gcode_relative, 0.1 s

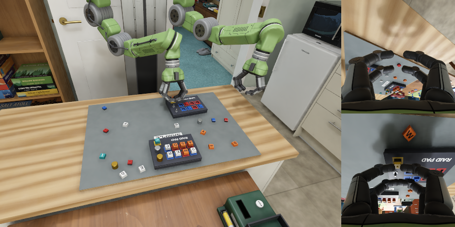R 434 72 49, 32 3 -95, -13 99 -1, 9, tips 19 -13 131, 18 12 131, -18 6 131, -18 -6 131. L 484 372 99, 13 -20 -97, 84 54 0, 17, tips 18 17 131, 18 -16 130, -18 -16 130, -18 16 130. Base. Camera 1118 -107 546, -76 18 -63, 20 98 4

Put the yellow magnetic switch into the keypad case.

T1 G91 G1 X0.0 Y-0.7 Z-2.0 A-0.1 B-0.5 C0.0 S0.0
